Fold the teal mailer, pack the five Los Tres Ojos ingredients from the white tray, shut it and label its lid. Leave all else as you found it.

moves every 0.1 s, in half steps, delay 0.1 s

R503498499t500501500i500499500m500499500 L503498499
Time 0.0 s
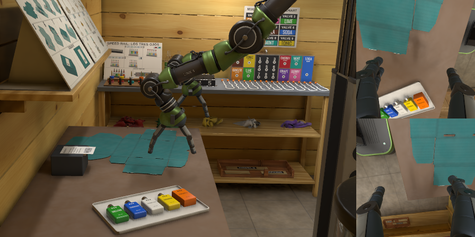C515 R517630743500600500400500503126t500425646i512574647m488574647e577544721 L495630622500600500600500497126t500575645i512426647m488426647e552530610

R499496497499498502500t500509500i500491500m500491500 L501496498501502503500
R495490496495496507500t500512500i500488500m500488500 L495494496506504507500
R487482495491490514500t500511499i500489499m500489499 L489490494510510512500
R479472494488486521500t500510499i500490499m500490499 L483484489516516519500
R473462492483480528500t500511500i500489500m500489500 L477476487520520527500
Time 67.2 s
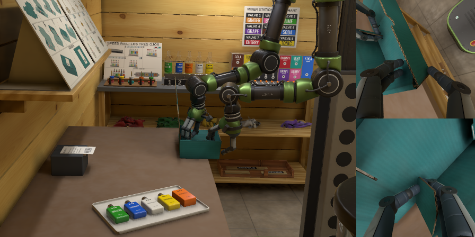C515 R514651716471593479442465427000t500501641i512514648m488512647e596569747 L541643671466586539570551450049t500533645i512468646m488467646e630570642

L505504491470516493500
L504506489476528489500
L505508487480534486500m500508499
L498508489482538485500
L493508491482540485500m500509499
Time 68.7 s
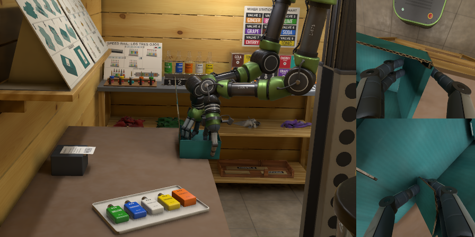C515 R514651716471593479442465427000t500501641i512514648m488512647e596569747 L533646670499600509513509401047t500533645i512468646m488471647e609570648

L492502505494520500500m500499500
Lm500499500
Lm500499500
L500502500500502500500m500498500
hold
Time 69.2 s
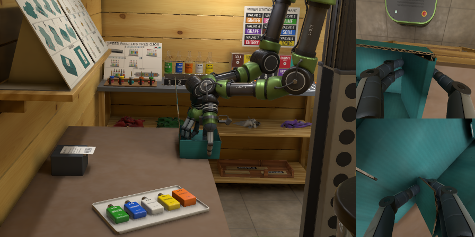C515 R514651716471593479442465427000t500501641i512514648m488512647e596569747 L532646671500600505502505400048t500533645i512468646m488469646e607570649

hold
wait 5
L500502500t500495500
L499502497
L500502496498500499500
L498502493t500496500
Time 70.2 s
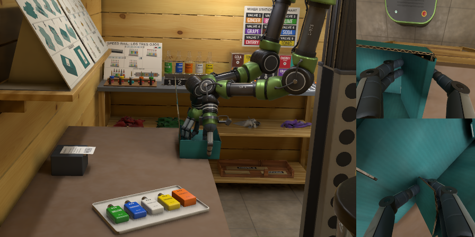C515 R514651716471593479442465427000t500501641i512514648m488512647e596569747 L532646671500600505501505400045t500530645i512467646m488467646e607570649

L497500490t500496500
L497500490t500496500
L497500490497500501500t500496500i500500501m500501500
L497500490t500496500i500500501m500501500
L497502490t500496500i500501500m500501500
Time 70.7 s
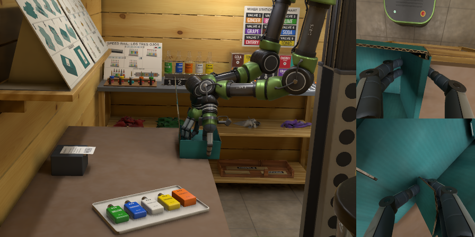C515 R514651716471593479442465427000t500501641i512515648m488512647e596569747 L531646669500600505501505400041t500524645i512466647m488466647e607570649

L497502490t500496500i500501499m500501500
L498500493498502499500t500496500
L498500493t500496501m500501500
Lt500496500i500501500m500501500
Lt500495500i500501500
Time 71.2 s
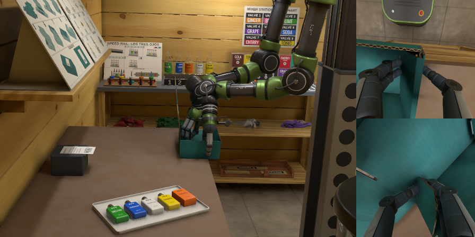C515 R514651716471593479442465427000t500501641i512515648m488512647e596569747 L531646667500600503500503400037t500518645i512464647m488464647e607570649

Lt500494500i500501500m500501500
L500500500502500501500t500495500i500501500
L500498500508500501500t500499500
L499498497517500500500t500489494i500512498m500512498
L499496497526500499500t500477487i500522495m500522495
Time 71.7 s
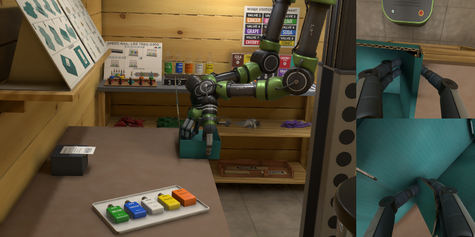C515 R514651716471593479442465427000t500501641i512514648m488512647e596569747 L531646667500600505500505400033t500513646i512463647m488463647e608570648

L499494497534500500500t500470481i500528493m500528492
L497490501530500500500i500519494m500519494
L497490503523500502500t500471483i500520494m500520494
L497492503516500502500t500473484
L496496505516500502500t500475485
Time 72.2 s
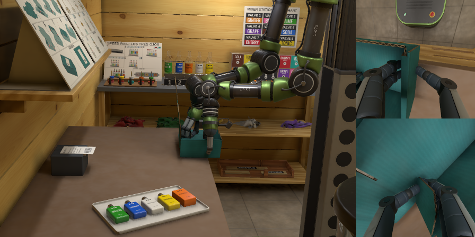C515 R514651717471593479442465427000t500501641i512514647m488512647e597569747 L532646666501597523500523403013t500506642i512475645m488476645e612571646

L495502502525500501500
L493506502536500501500t500475485i500514495m500513495
L494508498543500499500
L494510498547500500500t500476486i500515495m500514495
L494512500542500501500i500517494m500516494
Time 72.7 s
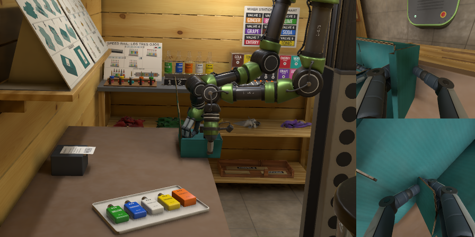C515 R514651717471593479442465427000t500501641i512514647m488512647e597569747 L532647665501591541501541409003t500501641i512480645m488480645e614571644

L495514502535500503500t500478486m500518493
L494516504529500502500t500479487i500520492
L496520505527500502500
L496524505530500500500
L496526505530500500500t500478487i500521493
